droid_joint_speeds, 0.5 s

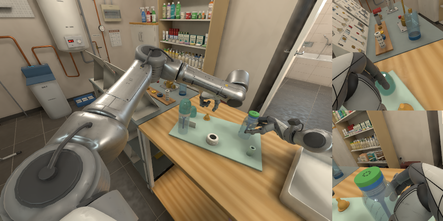R joints 65 39 -63 74 -83 26 -140, 724 63 79, -13 80 -58, 99 17 2, 49, tips 13 18 134, 24 83 135, 7 84 135, -11 80 131. L joints 94 51 -95 98 75 -101 161, 719 271 103, 24 1 -97, 4 -100 0, 28, tips 13 -19 134, 16 -80 136, 6 -47 80, -11 -43 71. Torso joints 625. Base. Camera 122 58 501, 61 54 -58, 66 -75 0

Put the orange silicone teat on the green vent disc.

[0.00, 0.00, 0.00, 0.00, 0.00, 0.00, 0.00, 0.67, 0.000, 0.000, 0.000, 0.000, 0.000, 0.000, 0.000, 0.000, 0.000, 0.000, 0.000, 0.000, -0.11, -0.07, -0.03, -0.09, -0.09, 0.07, 0.01, 0.84, 0.004, -0.012, 0.000, 0.001, 0.019, -0.002, 0.000, 0.000, 0.000, 0.000, 0.000, 0.000, 0.000, 0.000, 0.000, 0.000]
